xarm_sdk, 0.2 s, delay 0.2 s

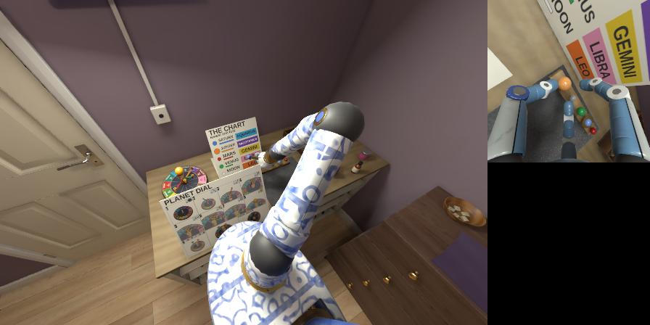R 467 -253 108, 49 -2 -87, 40 -89 24, 40, tips 0 -27 146, 24 14 146, -25 14 147. Base. Camera 6 111 808, 56 -33 -76, -50 -87 0
arm.set_servo_cartesian([467.1, -252.5, 108.1, 164.8, -25.2, 30.7])
arm.set_gripper_position(238)
arm.move_thumb(0.0, -27.4, 146.4)
arm.move_index(24.2, 14.0, 146.1)
arm.move_middle(-24.5, 14.0, 147.0)
base.move(0.0, 0.0, 0.0)

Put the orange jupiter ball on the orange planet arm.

arm.set_servo_cartesian([462.1, -262.9, 81.1, 164.4, -25.9, 30.6])
arm.set_gripper_position(242)
arm.move_thumb(0.0, -28.4, 146.4)
arm.move_index(24.7, 14.3, 146.0)
arm.move_middle(-24.3, 14.0, 147.0)
